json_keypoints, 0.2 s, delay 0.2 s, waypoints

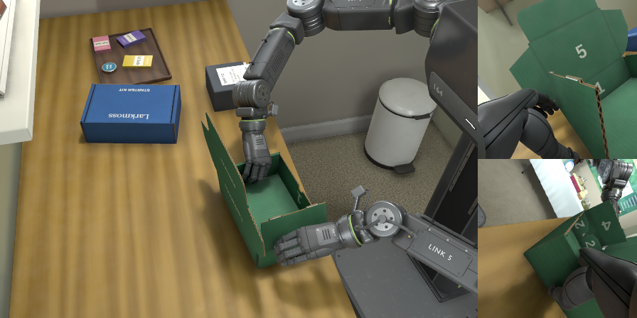R 541 -128 17, 28 4 -96, -10 99 1, 3, tips 13 34 102, 17 50 104, 4 50 103, -10 49 100, -23 50 92. L 547 130 79, 26 -29 -92, -95 9 -30, 68, tips 13 1 105, 17 -79 105, 3 -80 105, -11 -81 102, -23 -81 89. Base. Camera 857 609 958, -24 -63 -74, -94 34 1
{"right": {"points": [506.6, -131.9, 132.3, 542.0, -139.3, 17.3, 539.6, -116.0, 17.4], "thumb": [13.1, 33.5, 101.8], "index": [16.7, 49.5, 104.1], "middle": [4.0, 49.5, 103.4], "ring": [-9.8, 49.0, 100.5], "little": [-23.5, 50.1, 91.7]}, "left": {"points": [515.4, 164.2, 189.5, 504.7, 133.6, 65.8, 588.8, 125.8, 92.0], "thumb": [12.7, 1.3, 104.7], "index": [17.0, -79.3, 105.2], "middle": [3.3, -80.1, 105.3], "ring": [-10.6, -80.5, 102.3], "little": [-23.2, -81.0, 89.3]}, "base": [0.0, 0.0, 0.000]}

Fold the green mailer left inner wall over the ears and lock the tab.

{"right": {"points": [507.0, -131.6, 126.0, 542.0, -137.6, 11.0, 540.1, -117.7, 11.1], "thumb": [17.9, 60.9, 85.9], "index": [16.6, 34.9, 98.1], "middle": [4.1, 45.4, 102.2], "ring": [-9.5, 46.2, 99.5], "little": [-23.3, 51.0, 91.7]}, "left": {"points": [517.9, 129.0, 197.2, 511.7, 117.6, 72.4, 575.4, 88.5, 93.3], "thumb": [13.2, -13.5, 105.2], "index": [17.2, -71.2, 106.0], "middle": [3.4, -75.7, 105.3], "ring": [-10.6, -78.7, 102.3], "little": [-23.2, -80.0, 89.8]}, "base": [0.0, -0.1, -0.001]}
